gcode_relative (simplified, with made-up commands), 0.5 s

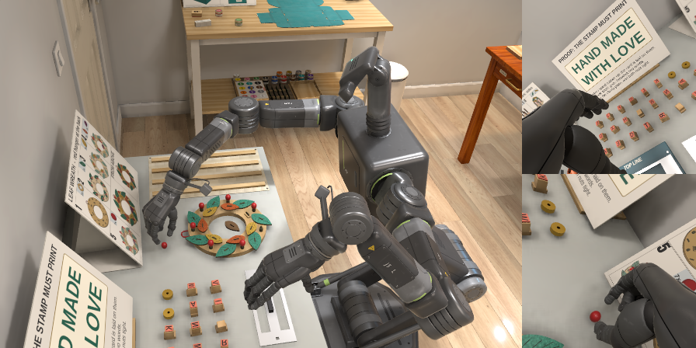R 656 55 864, 2 2 -100, 78 62 2, 15, tips 15 26 124, 15 68 126, 6 43 74, -10 40 66, -21 39 59. L 424 480 1109, 2 0 -100, -100 0 -2, 96, tips 15 12 123, 21 -106 124, 4 -106 125, -13 -107 122, -28 -104 102. Base. Camera 597 1098 1898, -16 -77 -62, -98 17 3

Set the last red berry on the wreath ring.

T1 G91 G1 X0.8 Y1.3 Z-24.0 A0.0 B0.0 C0.0 S15.0
